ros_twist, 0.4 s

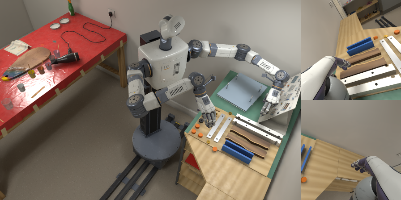R 551 -73 1221, 0 0 -100, 100 0 0, 96, tips 15 -12 123, 21 106 124, 4 106 125, -13 107 122, -28 104 102. L 581 426 1027, -8 -15 -99, -59 80 -7, 96, tips 15 12 123, 23 -106 124, 6 -106 125, -10 -40 66, -21 -39 60. Base. Camera 1120 -781 2296, -57 36 -74, 53 85 1

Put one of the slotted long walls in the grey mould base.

right_twist: {linear: {x: 0.000, y: 0.000, z: 0.000}, angular: {x: 0.00, y: 0.00, z: 0.00}}
right_gripper: {position: 0.096}
right_thumb: {thumb_x: 0.000, thumb_y: 0.000, thumb_z: 0.000}
right_index: {index_x: 0.000, index_y: 0.000, index_z: 0.000}
right_middle: {middle_x: 0.000, middle_y: 0.000, middle_z: 0.000}
right_ring: {ring_x: 0.000, ring_y: 0.000, ring_z: 0.000}
right_little: {little_x: 0.000, little_y: 0.000, little_z: 0.000}
left_twist: {linear: {x: 0.068, y: -0.037, z: -0.038}, angular: {x: 0.23, y: -0.15, z: -0.39}}
left_gripper: {position: 0.096}
left_thumb: {thumb_x: 0.000, thumb_y: 0.000, thumb_z: 0.000}
left_index: {index_x: 0.000, index_y: 0.000, index_z: 0.000}
left_middle: {middle_x: 0.000, middle_y: 0.000, middle_z: 0.000}
left_ring: {ring_x: 0.000, ring_y: 0.000, ring_z: 0.000}
left_little: {little_x: 0.000, little_y: 0.000, little_z: 0.000}
cmd_vel: {linear: {x: 0.000, y: 0.000}, angular: {z: 0.000}}
